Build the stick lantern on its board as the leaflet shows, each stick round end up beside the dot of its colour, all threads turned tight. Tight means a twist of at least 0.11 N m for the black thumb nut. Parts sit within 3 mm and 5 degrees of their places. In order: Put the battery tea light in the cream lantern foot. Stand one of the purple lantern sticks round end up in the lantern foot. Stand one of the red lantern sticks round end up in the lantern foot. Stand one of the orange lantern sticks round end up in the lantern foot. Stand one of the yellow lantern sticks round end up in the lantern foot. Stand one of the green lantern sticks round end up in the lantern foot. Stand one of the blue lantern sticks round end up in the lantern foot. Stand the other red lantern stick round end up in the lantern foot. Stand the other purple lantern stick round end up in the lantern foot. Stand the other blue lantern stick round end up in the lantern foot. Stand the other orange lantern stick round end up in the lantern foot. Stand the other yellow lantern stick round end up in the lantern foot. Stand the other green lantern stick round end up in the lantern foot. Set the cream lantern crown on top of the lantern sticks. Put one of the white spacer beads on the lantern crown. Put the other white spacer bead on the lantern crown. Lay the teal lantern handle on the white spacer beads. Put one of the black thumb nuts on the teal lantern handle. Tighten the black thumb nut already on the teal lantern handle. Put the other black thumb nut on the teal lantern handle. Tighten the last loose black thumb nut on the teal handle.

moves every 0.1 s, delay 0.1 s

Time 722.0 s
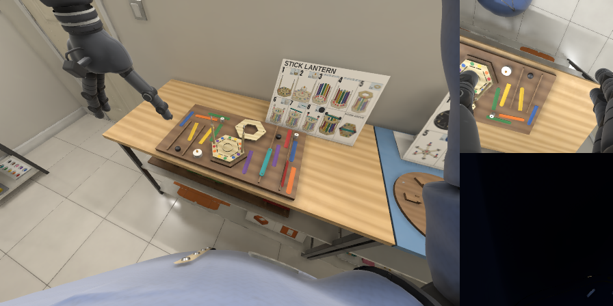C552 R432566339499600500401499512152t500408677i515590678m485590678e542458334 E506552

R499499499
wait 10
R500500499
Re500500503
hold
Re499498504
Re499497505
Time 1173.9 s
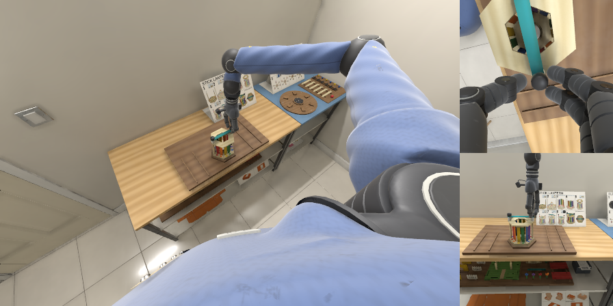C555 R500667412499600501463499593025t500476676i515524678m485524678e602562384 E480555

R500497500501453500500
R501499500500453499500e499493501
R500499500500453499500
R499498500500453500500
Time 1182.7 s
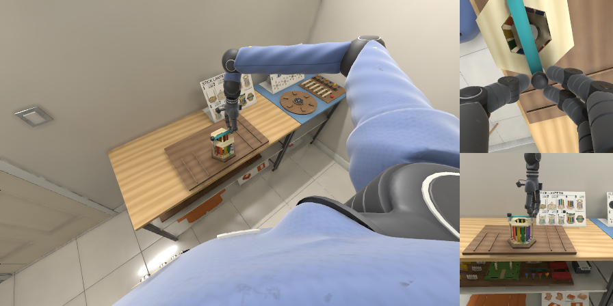C555 R500667412499600501476499597021t500479676i515523678m485522678e602562384 E480555

R499498499500485500500e498486502
R500497499501469500500e499479502
R500496499501461500500
R500498499500457499500
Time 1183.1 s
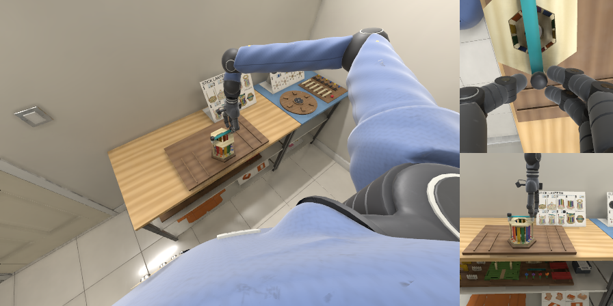C555 R500667412499600501454499589025t500476676i515523678m485523678e601557385 E480555

R500499500500454499500e498493501
R500499500500453500500
R500498500500453500500
R500498500500453500500e499494501
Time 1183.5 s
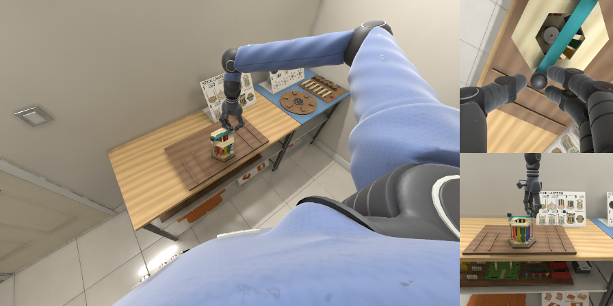C555 R500667413499600501408499540025t500476676i515523678m485523678e601553385 E480555

R499498500500453500500
R499498500500453499500
R499498500500453499500
R498499500500453500500e498490502
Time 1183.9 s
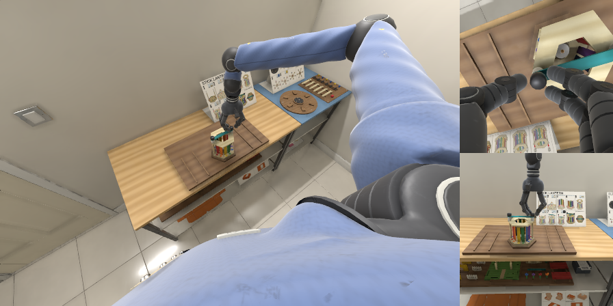C555 R500666413499600501405500469025t500476676i515523678m485523678e600550386 E480555

R498498500500453500500
R499498499501452500500
R499499498501453500500e499493500
R499498499500453500500
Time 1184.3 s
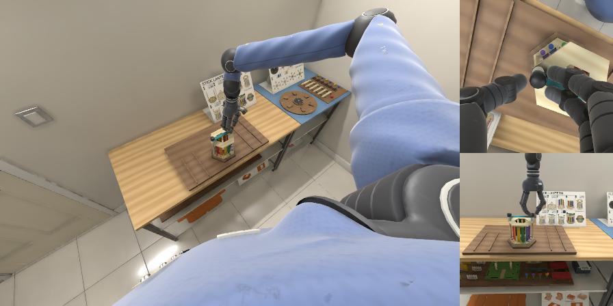C555 R500667414499600501449500414025t500476676i515523678m485523678e599547386 E480555

R498498499500453499500
R497498499500453500500e496491501
R497499498500453500500
R498498498500453500500
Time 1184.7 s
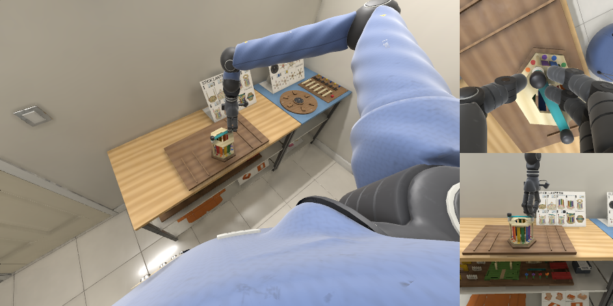C555 R499666414499600501519501402025t500476676i515523678m485523678e597541387 E480555

R499498498500453500500e496491501
R499499497500454500500
R499498497501455500500
R499499497501456500500
